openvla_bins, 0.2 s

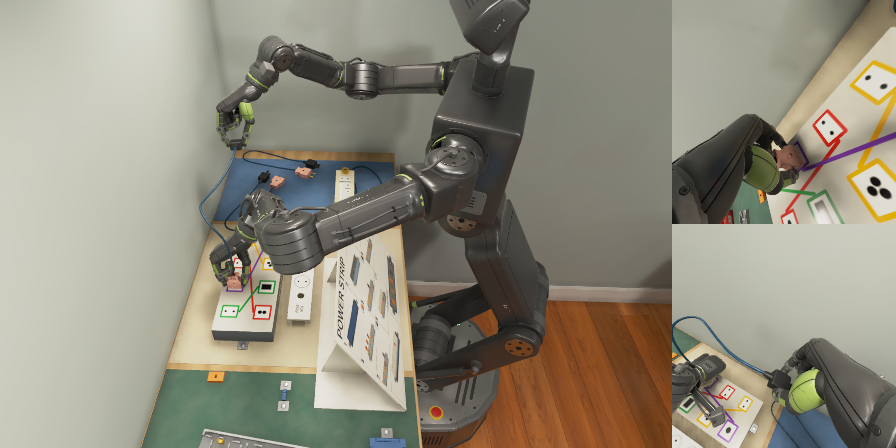R -238 -198 1126, 0 92 39, -100 4 -9, 10, tips 14 30 124, 15 65 125, 6 45 62, -10 43 56, -22 42 51. L -250 138 1145, 7 92 38, 100 -4 -8, 19, tips 15 -22 124, 16 -68 125, 6 -44 67, -10 -42 59, -22 -40 54. Base. Camera 1768, 1 -72 -70

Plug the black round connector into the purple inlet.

128 128 128 128 128 128 0 128 128 128 128 128 128 128 128 128 128 128 128 128 128 128 128 128 128 128 128 128 82 128 132 128 128 123 128 128 128 129 128 129 131 128 128 129 128 128 128
